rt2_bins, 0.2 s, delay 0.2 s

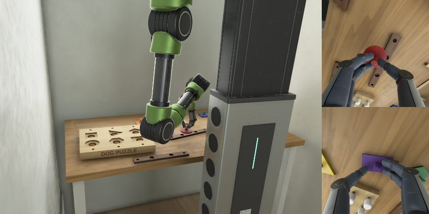R 413 -432 31, 0 0 -100, -82 -58 0, 31, tips 0 -25 146, 12 23 147, -12 24 147. L 303 32 80, -1 -4 -100, 88 47 -3, 6, tips 0 12 145, 12 -12 147, -12 -10 146. Base. Camera -799 534 563, 90 -30 -31, -30 -95 4

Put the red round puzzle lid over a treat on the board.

0 128 128 128 128 128 128 192 128 128 128 128 128 128 128 128 128 145 160 130 124 131 149 255 128 128 128 128 128 128 128 128 128 128 128 128
